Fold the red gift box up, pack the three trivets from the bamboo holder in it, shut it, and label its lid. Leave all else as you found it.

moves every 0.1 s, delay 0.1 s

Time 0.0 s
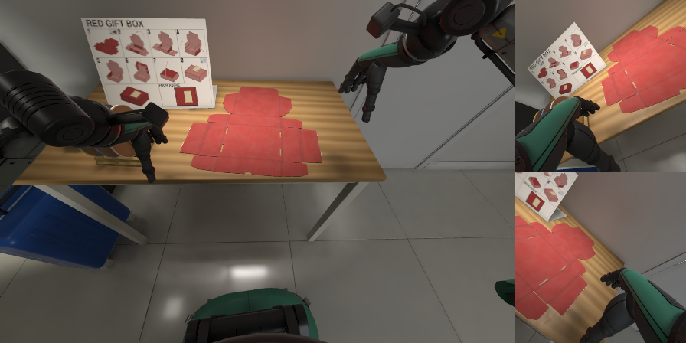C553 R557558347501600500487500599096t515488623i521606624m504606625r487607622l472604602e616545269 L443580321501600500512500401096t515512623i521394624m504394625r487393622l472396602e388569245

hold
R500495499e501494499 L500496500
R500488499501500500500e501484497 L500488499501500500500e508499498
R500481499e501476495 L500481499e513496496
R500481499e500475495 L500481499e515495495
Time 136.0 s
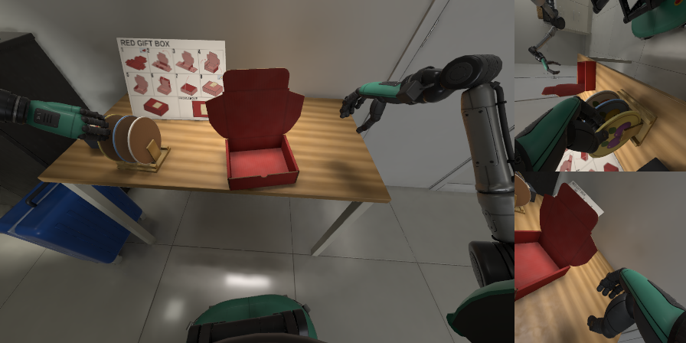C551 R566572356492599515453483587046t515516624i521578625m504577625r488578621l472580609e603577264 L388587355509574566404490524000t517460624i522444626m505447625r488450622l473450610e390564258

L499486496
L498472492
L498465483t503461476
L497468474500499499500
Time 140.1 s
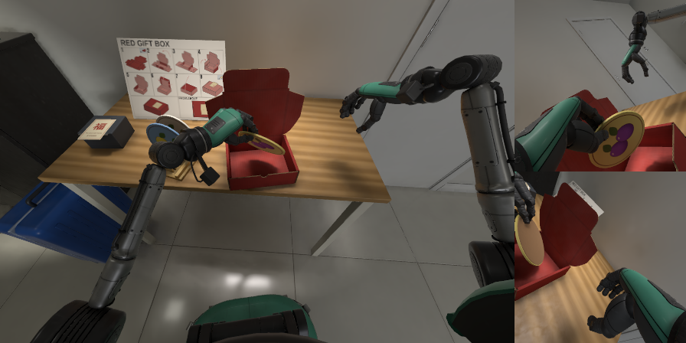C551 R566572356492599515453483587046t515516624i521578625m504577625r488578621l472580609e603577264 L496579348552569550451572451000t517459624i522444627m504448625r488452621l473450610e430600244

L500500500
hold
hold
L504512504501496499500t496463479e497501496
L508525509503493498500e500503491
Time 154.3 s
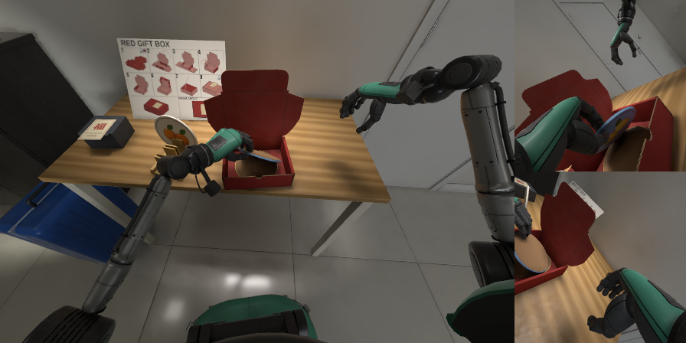C551 R566572356492599515453483587046t515516624i521578625m504577625r488578621l472580609e603577264 L493598348542580542443560443005t518462623i519439625m506443626r488448621l473443609e426599242

L497515498492500508500t498519500i501484500m500482499r500483501l499484500
L498512499493500507500t497522501i501487501m499487499l500488500
L499513500493500507500t498512501i501499501m498497500l500495500
L499515500493500507500t499511500i501499500m498497500r500493500l500494500
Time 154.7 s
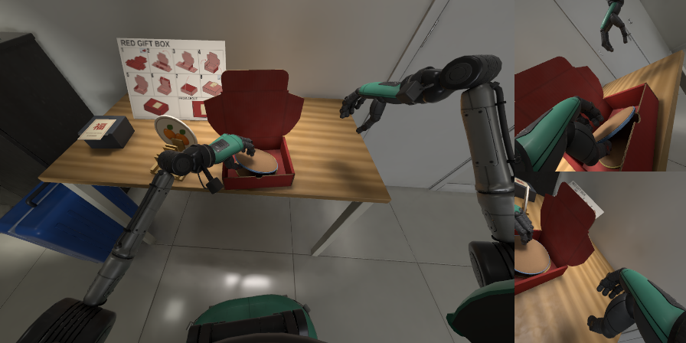C551 R566572356492599515453483587046t515516624i521578625m504577625r488578621l472580609e603577264 L492604347533589533437547437041t515483624i520425625m505428625r488431622l473429610e426598245

L500518500493500508500i501497500m499496501r500492500l500493500
L499516499494500507500t500511499i501489500m500490500r500488500l500489500
L498510498495500505500t500510499m500491500r500490500l500490500
L496506496496499503500t500502501i500496500m500493500
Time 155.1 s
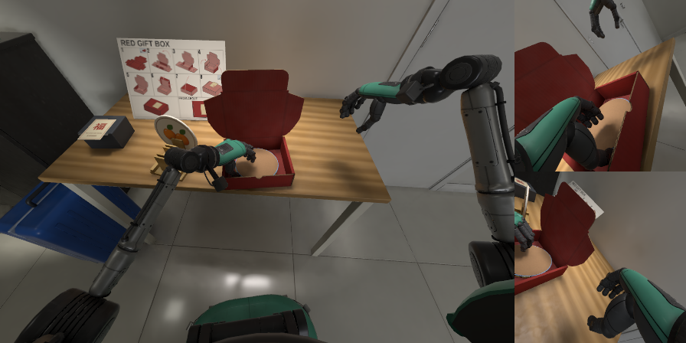C551 R566572356492599515453483587046t515516624i521578625m504577625r488578621l472580609e603577264 L491611346525594525433535434060t514494623i521418625m504420625r488419622l473417610e426597248

L495503494497499503500t501496501
L494500493498500503500t501494501
L492496493498500502500t501499500i500503500m500503500r500503500l500501500
L486481495498499502500t500495500i500508500m500509500r500509500l500507500
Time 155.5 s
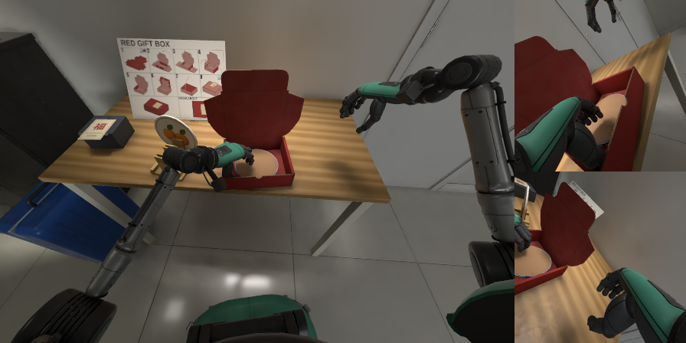C551 R566572356492599515453483587046t515516624i521578625m504577625r488578621l472580609e603577264 L488611344521595522433530432057t515490624i521418625m504418625r488417622l473415610e425597247

L479465497498498503500t500491500i500512500m500512500r500512500l500510500
L475454499499497504500t499488500i500512500m500512500r500512500l500510499
L475453500498496504500t499489500i500511500r500505500l500509499
L476454507497495506500t500490500i500505500m500505500r500505500l500505500
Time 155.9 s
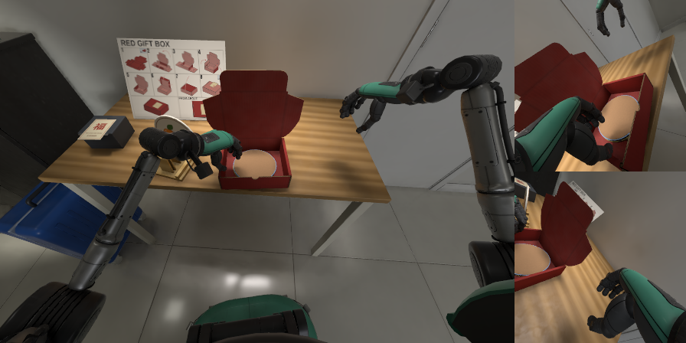C551 R566572356492599515453483587046t515516624i521578625m504577625r488578621l472580609e603577264 L479595343516597520434526429032t515479624i521432626m504431625r488431622l473427609e420593252

L477455514496493508500t500498499i500503499r500504500l500506500
L476458522496491510500t501484496i500510497m500507498e502474539
L476462527496490511500t500497500i500501500m500502500
L471469529496490511500
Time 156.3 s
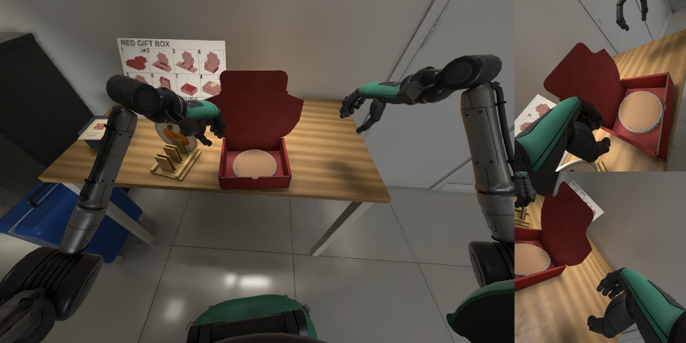C551 R566572356492599515453483587046t515516624i521578625m504577625r488578621l472580609e603577264 L470580349503599516439515422015t515469623i521440624m504437625r488435622l473432609e419586262

L465475528496490510500t500497500i500501500m500501500
L459483526497491509500t500501501i500498501m500499500
L455488524498492508500
L454492523498493507500
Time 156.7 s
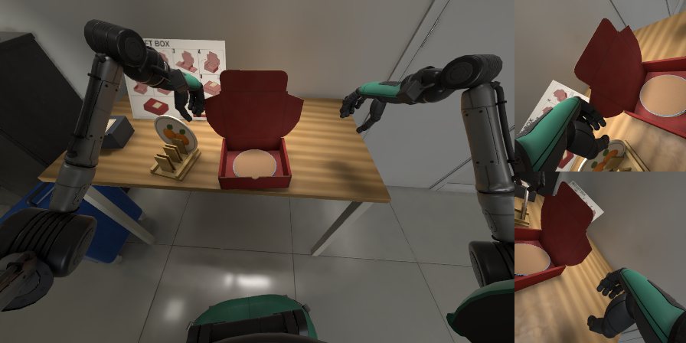C551 R566572356492599515453483587046t515516624i521578625m504577625r488578621l472580609e603577264 L452571362487599510450502413018t515469624i521436626m504436625r488435622l473433609e417572275

L456494521498494506500i500499500
L472497514t500501500
L489499505500499502500
hold
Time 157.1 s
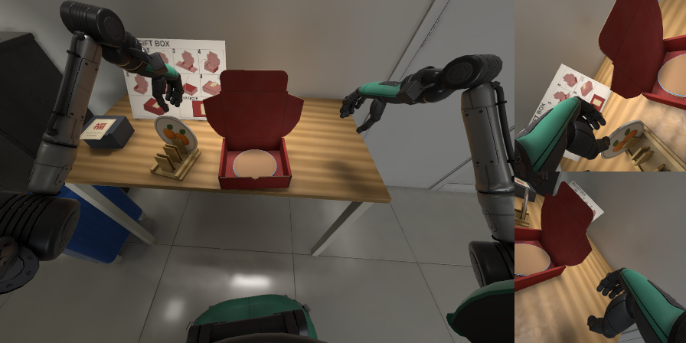C551 R566572356492599515453483587046t515516624i521578625m504577625r488578621l472580609e603577264 L440569368481598506455497411021t515471624i521435626m504435625r488435622l473433609e415566277

hold
hold
L500500500
L498508501t500497500i500502500r500503500l500502500
L495522501500499500500t501488497i500507498m500503499
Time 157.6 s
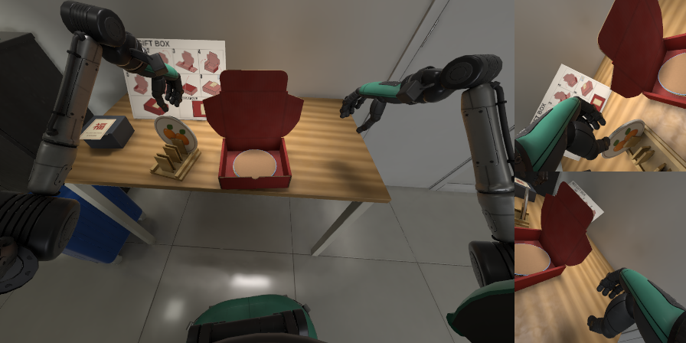C551 R566572356492599515453483587046t515516624i521578625m504577625r488578621l472580609e603577264 L440569368480598507455497411021t515471624i521435626m504435625r488435622l473433609e414567277

L492532501t500497499i500502499m500501500l500502500
L492533501t501489496i500506498m500504499
L495524501t500505501i500498501m500501500
L498512501t500498500i500501500
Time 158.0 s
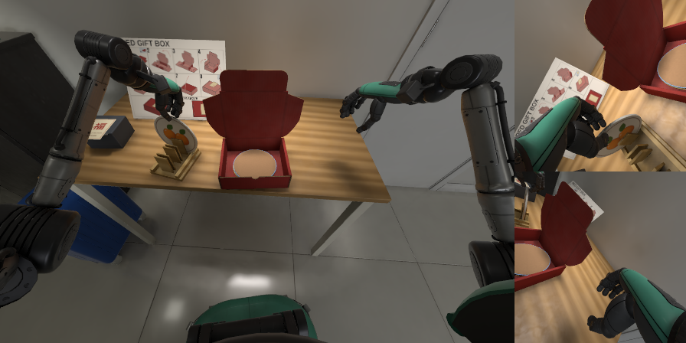C551 R566572356492599515453483587046t515516624i521578625m504577625r488578621l472580609e603577264 L437580368480598506456497410010t515464623i521440624m504437625r488438622l473435609e413571274

Lt501492498i499504499m500502499r500501500l500502500
Lt501487496i499506498m500503499r499500500l499500500
Lt499506502i500497501m500500501r500502500l500501500
Lm500502501r500505500l500504500
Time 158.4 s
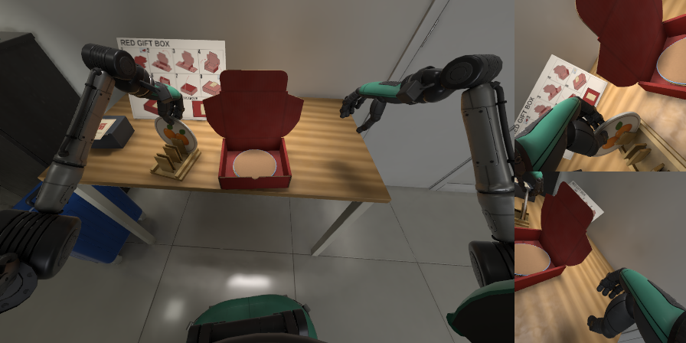C551 R566572356492599515453483587046t515516624i521578625m504577625r488578621l472580609e603577264 L437583369480598506456497410003t516459622i520441624m504440624r487438622l472436609e413572273

Lt499508502m500503501
Lm500504501r500506500l500505500
Lm500504500r500505500l500505500
Lm500505500r500505500l500505500
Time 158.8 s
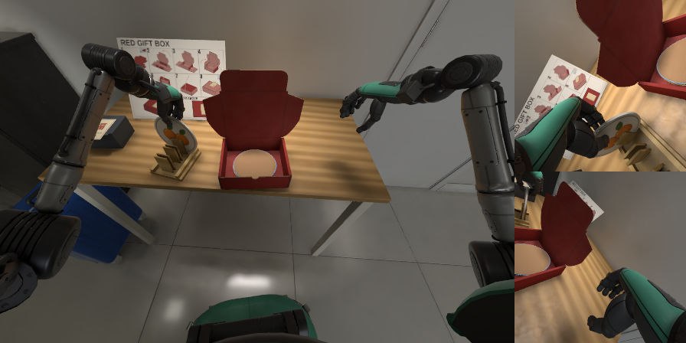C551 R566572356492599515453483587046t515516624i521578625m504577625r488578621l472580609e603577264 L437583369480598507456497410012t515467624i521438625m504443625r488443622l473440609e413572273

Lm500506499r500504500l500505500
Lt501490498i500504499m500502499r500500499l500501500
Lt503474490i499513495m500505496r500499500
Lt505462480i499520491m501509494r500498500
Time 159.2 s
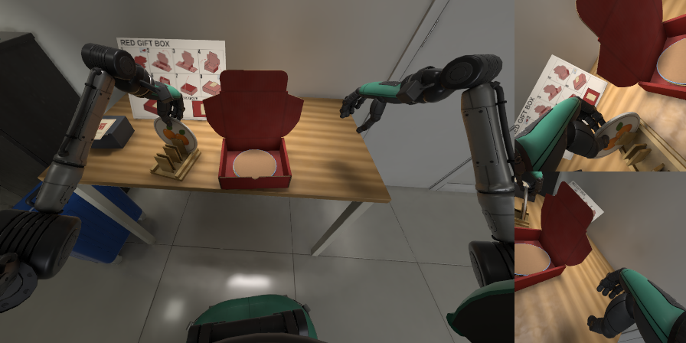C551 R566572356492599515453483587046t515516624i521578625m504577625r488578621l472580609e603577264 L437583369480598507456497410005t515463623i521440625m504446625r488448621l473446609e413572273

Lt504471485i499515494m501511494
Li500516494m501513494r500501500l500501500
Lt503472485i500518493
Lt503470484i500519492m501515493r500502500l500502500
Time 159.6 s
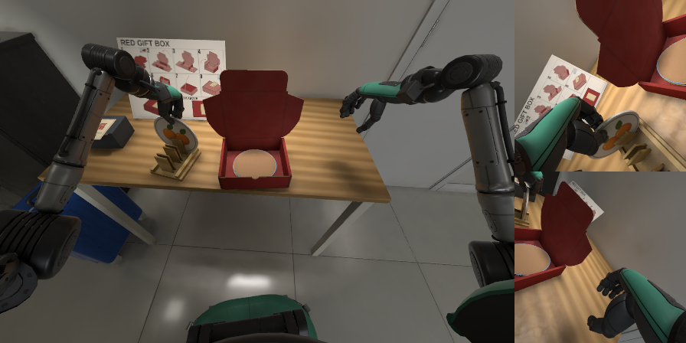C551 R566572356492599515453483587046t515516624i521578625m504577625r488578621l472580609e603577264 L437583369480598507455497411000t516459622i520442624m504446625r488447622l473445609e413572273

Lt503469483i499520492r500502500l500502500
Lt504467482i499520491m501515492
Lt504467481i500520491m500516492r501506497
Lt503466480i500521490r501507497
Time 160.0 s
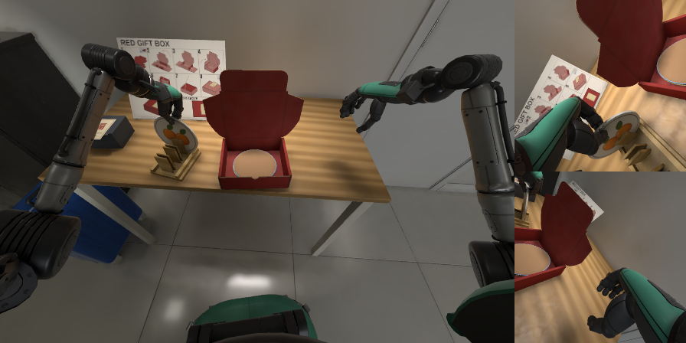C551 R566572356492599515453483587046t515516624i521578625m504577625r488578621l472580609e603577264 L437583369480598507455497411000t518459623i524444625m502447625r488449622l473447609e413572273

L501498499t500464479i494519491m504513493r501505498
L503487498
L507473497t501466480i499521490m504514492
L514465495500500499500t500467480i500523489r500501499
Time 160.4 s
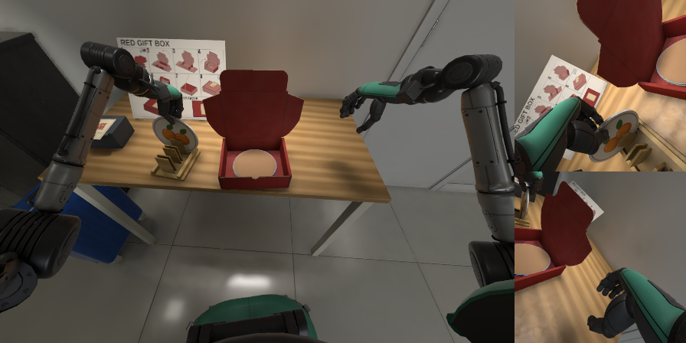C551 R566572356492599515453483587046t515516624i521578625m504577625r488578621l472580609e603577263 L438580368480598507455497411000t519458622i519442625m501448625r488452621l473447609e414570274

L522468492500500499500
L534476488
L544483485501501499500t497466480
L549489481501502498500
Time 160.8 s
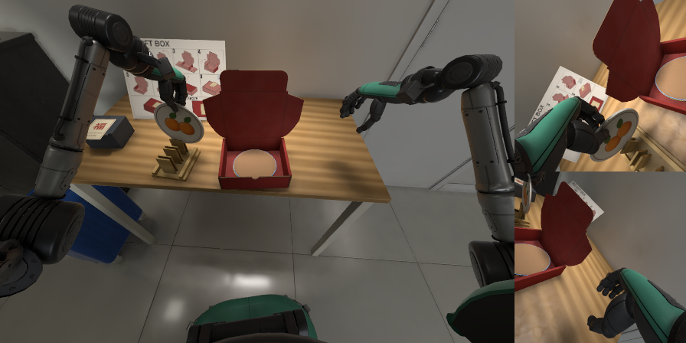C551 R566572356492599515453483587046t515516624i521578625m504577625r488578621l472580609e603577264 L449568364481598507455498411000t520459623i522443625m504448625r488452620l473447609e418568278

L546490479502502497500
L533492472505504494500t496467480
L517494466508507490500
L499498463509508488500
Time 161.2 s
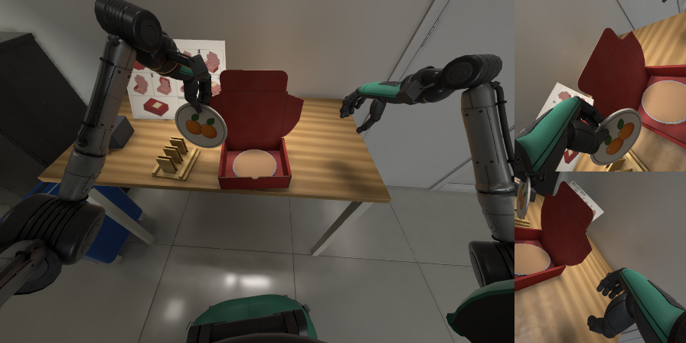C551 R566572356492599515453483587046t515516624i521578625m504577625r488578621l472580609e603577264 L464565357486598512452504412000t520458622i522443625m504448625r488452620l473447609e421572277

L489500465509509487500
L489503471510509487500t495467480i497523488
L495506478510509487500
L506508487510509487500t494467481
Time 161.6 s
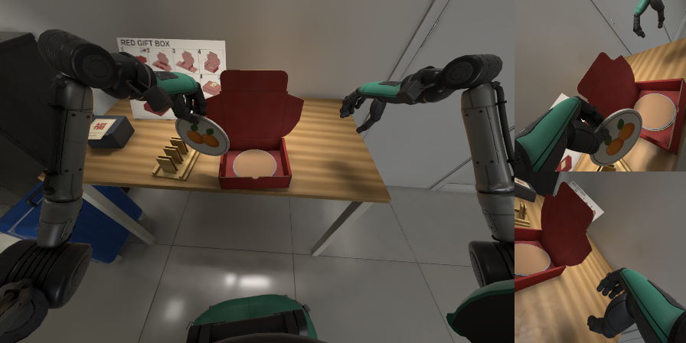C551 R566572356492599515453483587046t515516624i521578625m504577625r488578621l472580609e603577264 L463565342508596528444528422000t520458622i522443625m504448625r488452620l473447609e414586259

L517510494510509487500
L527512501510509487500
L534514506510509487500
L537514510510509487500
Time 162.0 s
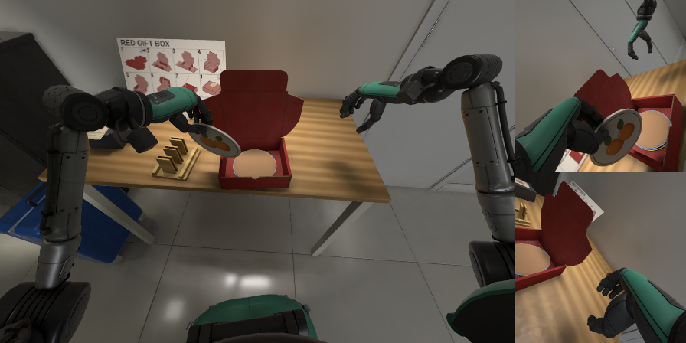C551 R566572356492599515453483587046t515516624i521578625m504577625r488578621l472580609e603577264 L470568341527589538442546433000t519458622i521443625m504448625r488451620l473447609e417593250

L539515511510508487500t494467481i498524488m501515491
L539515511511508487500e524512490
L536514509510508487500e517508493
L523509506507505492500t494467481e506503496
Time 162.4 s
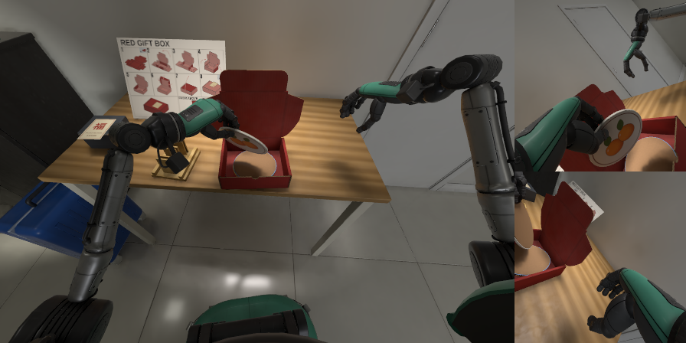C551 R566572356492599515453483587046t515516624i521578625m504577625r488578621l472580609e603577264 L488574346549574546446567450000t518458623i521443625m503448625r488451621l473447609e427599245

hold
hold
L499499499500500499500t493467481
Lm503516490
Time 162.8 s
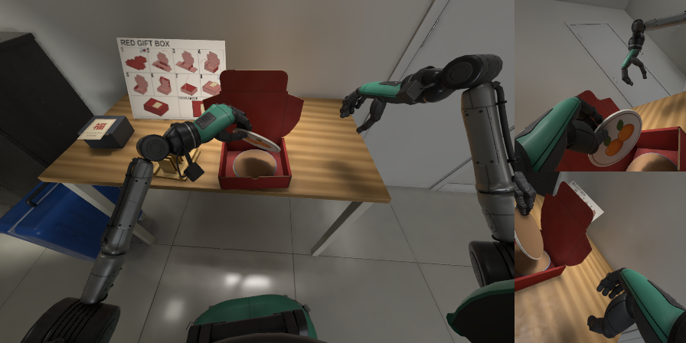C551 R566572356492599515453483587046t515516624i521578625m504577625r488578621l472580609e603577264 L492576347554570548448572454000t518458623i521443625m503448625r488451621l473447609e427599245

hold
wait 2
L501499499
L501498499
hold
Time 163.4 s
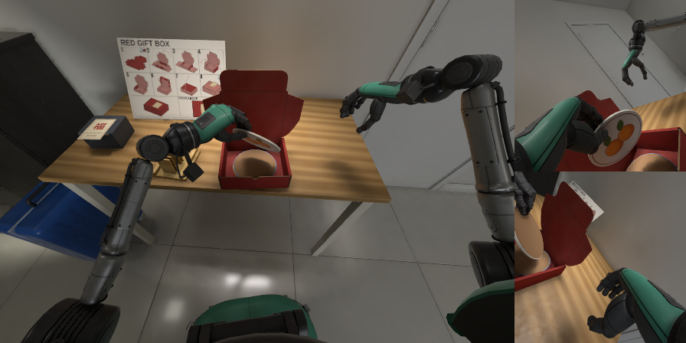C551 R566572356492599515453483587046t515516624i521578625m504577625r488578621l472580609e603577264 L492576347554569547448572454000t517459623i521443625m503448625r488451621l473447609e427599245

hold
hold
L503514502502499499500
L506528505503498498500i499524487r500501500e501504488
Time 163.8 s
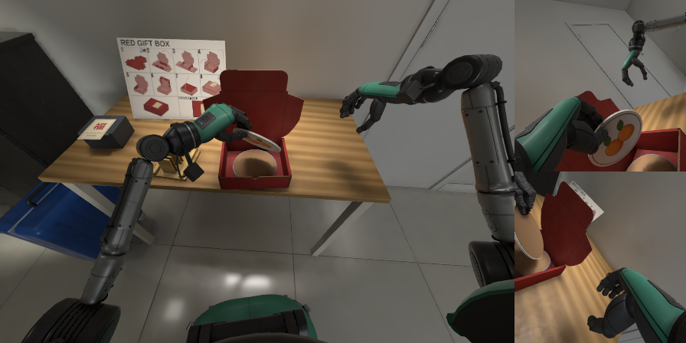C551 R566572356492599515453483587046t515516624i521578625m504577625r488578621l472580609e603577264 L493577347554569548449573455000t517459623i521443625m503448625r488451621l473447609e428599244

L505534505502498498500e499504488
L502528503500499499500t498475488i499519491m502512493r500501500
L499520500498500501500t497491497i500506498m501504498
L497512499496500504500t501500500i502499500m499500500r500499500l500499500
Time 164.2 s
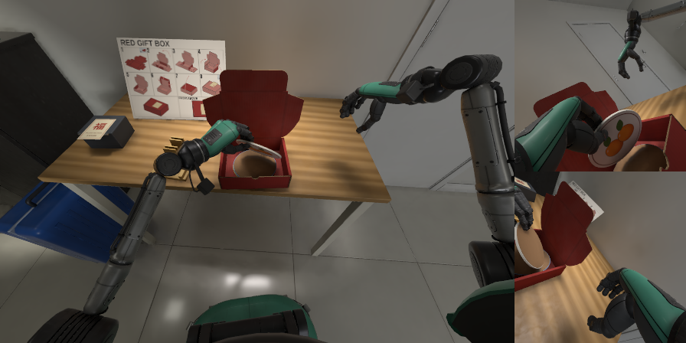C551 R566572356492599515453483587046t515516624i521578625m504577625r488578621l472580609e603577264 L494589348554568549450573454000t517459623i517443624m504448625r488452621l473447609e427600240

L495509498495500505500t500501500i502498501m499499500r500498500l500498500
L495509497495500506500t500499499i501500500l500499500
L495514497492500509500t500500499i501499500m500500499r500499500l500499500
L495518497489500512500t500501499i501498500m500498499r500497500l500497500
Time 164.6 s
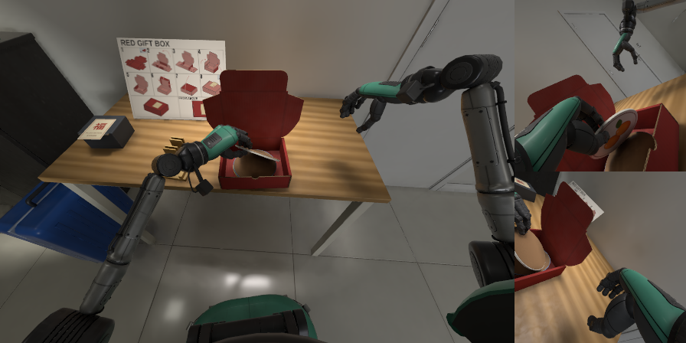C551 R566572356492599515453483587046t515516624i521578625m504577625r488578621l472580609e603577264 L492594347548576544444565449003t518462623i520441625m503446626r488450621l473446609e425599242

L495518498490500511500t499509500i501490500m500486500r500489500l499489500
L497514499492500509500t498516500i500486500m500485499r500484501l500482500
L498513500494500507500t497521500i500486500m501482499r500481501l500486501
L498513500494499507500t497510501i500499500m501497500r500493500l500495500
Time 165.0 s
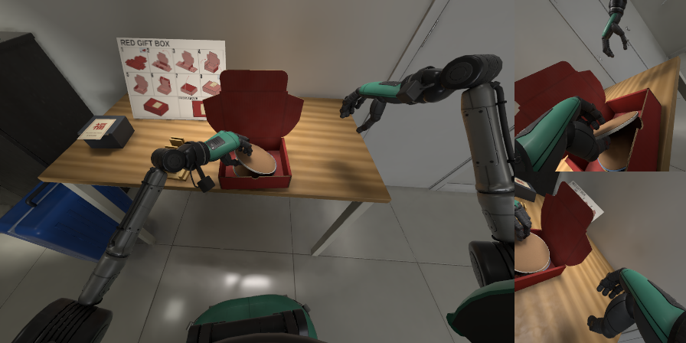C551 R566572356492599515453483587046t515516624i521578625m504577625r488578621l472580609e603577264 L490601346537587533436550442033t516478623i521428625m503430624r488434622l473430609e424598245

L499515500493499508500t498509500i500498500m501497501r500494500l500495500
L500517500493500508500t499508500i500496500m500497501r500494500l500493499
L499515499494500507500t500513499i500488500m500490500r500488500l501489500
L498512498495500505500t501509500m500490500r500489500l500489500
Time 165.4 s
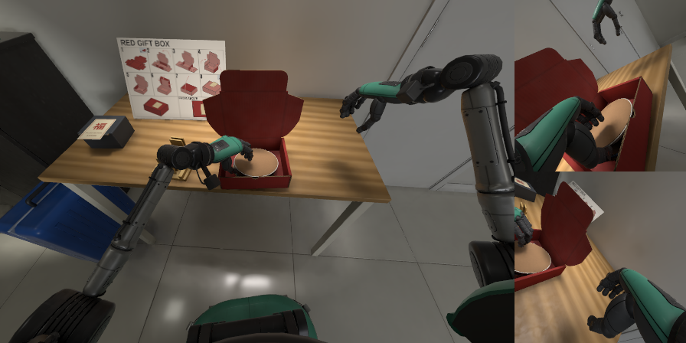C551 R566572356492599515453483587046t515516624i521578625m504577625r488578621l472580609e603577264 L490607346528592526432538438047t514488624i521424625m504426625r488426622l473424609e425597247

L496506496497500503500t501501501i500495500m500493500
L494502495498500503500t501496501
L493500493498500503500
L492496493498499502500t500497500i500503500m500503500r500503500l500502500
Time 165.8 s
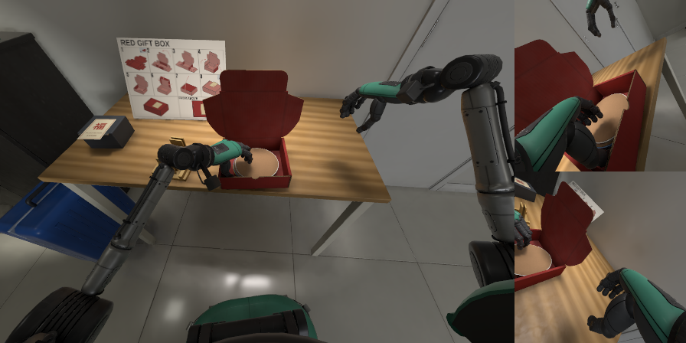C551 R566572356492599515453483587046t515516624i521578625m504577625r488578621l472580609e603577264 L487610344523595522430531436058t515490624i521417625m504417625r487417622l472414609e423596248

L485480494500496500500t500492500i500509500m500505500r500505500l500508500
L476461495502491498500t500489500i500505500m500505500r500505500l500510500
L470452496503489498500t500495500i500505500m500505500r500505500l500504500e490498495
L468455498503488500500t500495500i500505500m500505500r500505500l500504500
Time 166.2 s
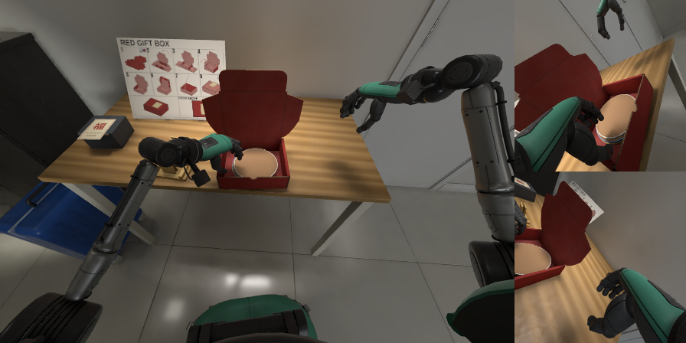C551 R566572356492599515453483587046t515516624i521578625m504577625r488578621l472580609e603577264 L479597342522594526438534430043t515481624i521424625m504423625r488423622l473423609e419596246

L465469505502487506500t500497500m500505500r500505500l500504500
L463484511499487511500t500496500i500505500m500505500r500505500
L463496514497487514500t500496500i500504500m500505500r500505500l500504500
L464501515497488516500t500496500m500504500
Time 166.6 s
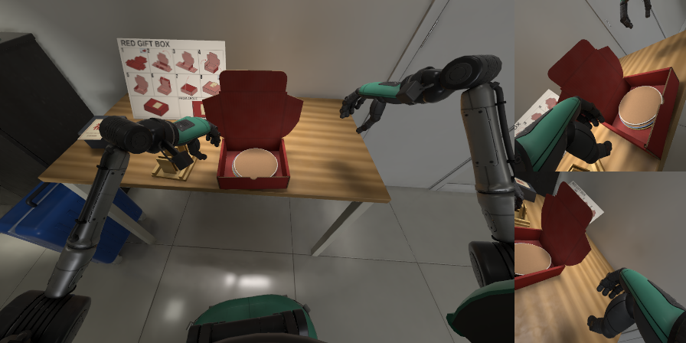C551 R566572356492599515453483587046t515516624i521578625m504577625r488578621l472580609e603577264 L463589346505596528448526419033t515478624i521430625m504430625r488429622l473428609e415593249

L465503515497488517500t501490498i500505499m500503499
L465503516497488517500t500499500i500501500m500501500
L465503516497488516500t500501500
L465504516497489516500t499503501
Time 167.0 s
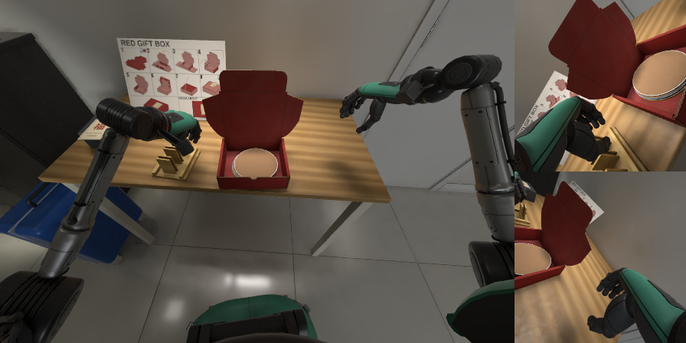C551 R566572356492599515453483587046t515516624i521578625m504577625r488578621l472580609e603577264 L448591352478595522458511410026t515473624i521433625m504432625r488431622l473429609e412588255

L465504515497489516500
L467503514497489515500
L479502509498493510500
hold
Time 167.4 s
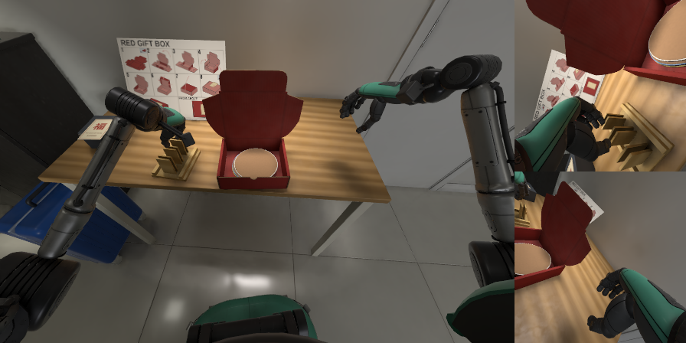C551 R566572356492599515453483587046t515516624i521578625m504577625r488578621l472580609e603577264 L434592357458590514469500405027t515474625i521432625m504432625r488431622l473429609e411584260

hold
hold
L497504501501493500500
L493509502501487500500
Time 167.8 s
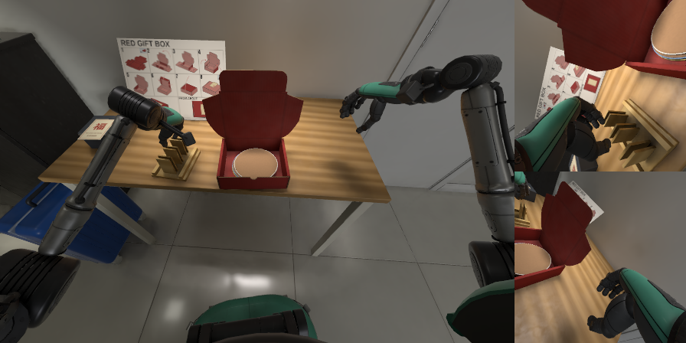C551 R566572356492599515453483587046t515516624i521578625m504577625r488578621l472580609e603577264 L434593358457589513473500404027t515474625i521432625m504432625r488431622l473429609e412584261

L492517501500488500500
L493522501500494500500
L495523501500498500500
L495520500
